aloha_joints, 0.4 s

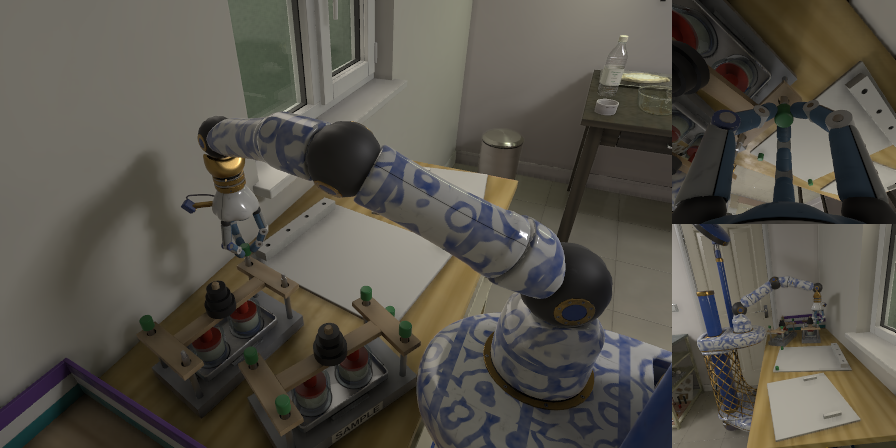R joints -19 57 -45 63 37 75 64, 648 -24 175, -2 0 -100, 7 -100 0, 17, tips 0 -17 146, 15 8 146, -14 8 146. Torso joints 592. Base. Camera 106 519 744, 41 -71 -58, -88 -47 -5
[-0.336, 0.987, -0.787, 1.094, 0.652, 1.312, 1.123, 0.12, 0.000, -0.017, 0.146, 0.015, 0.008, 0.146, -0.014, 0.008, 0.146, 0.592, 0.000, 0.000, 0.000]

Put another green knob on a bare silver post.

[-0.336, 0.998, -0.780, 1.105, 0.657, 1.292, 1.120, 0.01, 0.000, -0.012, 0.144, 0.008, 0.004, 0.143, -0.006, 0.004, 0.143, 0.592, 0.000, 0.000, 0.000]
